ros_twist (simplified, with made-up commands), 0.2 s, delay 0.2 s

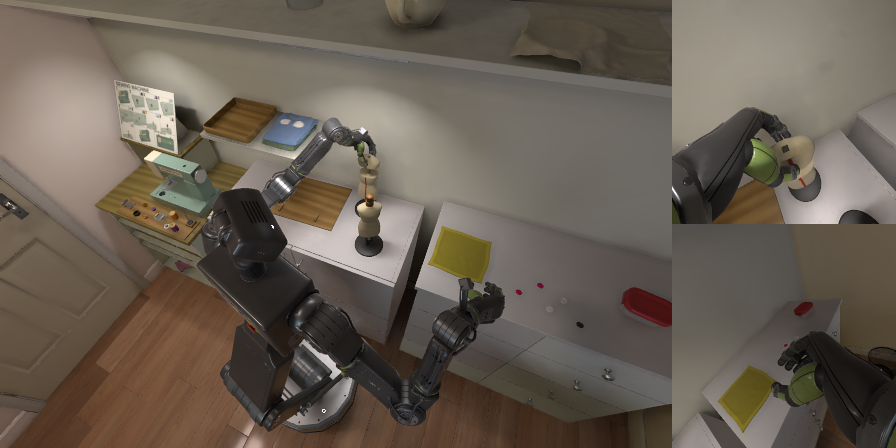R 404 -461 338, 70 42 -58, 51 -86 -1, 27, tips 15 26 124, 21 68 126, 4 68 125, -12 68 121, -28 71 110. L 667 113 310, 6 -36 -93, -98 -19 1, 41, tips 15 -16 124, 24 -71 125, 6 -73 125, -10 -43 56, -22 -41 51. Base. Camera -101 -452 1147, 42 44 -80, 65 -76 -7

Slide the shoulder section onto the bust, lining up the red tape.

right_twist: {linear: {x: 0.000, y: 0.000, z: 0.000}, angular: {x: 0.00, y: 0.00, z: 0.00}}
right_gripper: {position: 0.027}
right_thumb: {thumb_x: 0.000, thumb_y: 0.000, thumb_z: 0.000}
right_index: {index_x: 0.000, index_y: 0.000, index_z: 0.000}
right_middle: {middle_x: 0.000, middle_y: 0.000, middle_z: 0.000}
right_ring: {ring_x: 0.000, ring_y: 0.000, ring_z: 0.000}
right_little: {little_x: 0.000, little_y: 0.000, little_z: 0.000}
left_twist: {linear: {x: 0.000, y: 0.000, z: 0.000}, angular: {x: 0.00, y: 0.00, z: 0.00}}
left_gripper: {position: 0.027}
left_thumb: {thumb_x: 0.000, thumb_y: 0.000, thumb_z: 0.000}
left_index: {index_x: 0.000, index_y: 0.000, index_z: 0.000}
left_middle: {middle_x: 0.000, middle_y: 0.000, middle_z: 0.000}
left_ring: {ring_x: 0.000, ring_y: 0.000, ring_z: 0.000}
left_little: {little_x: 0.000, little_y: 0.000, little_z: 0.000}
cmd_vel: {linear: {x: 0.000, y: 0.000}, angular: {z: 0.00}}
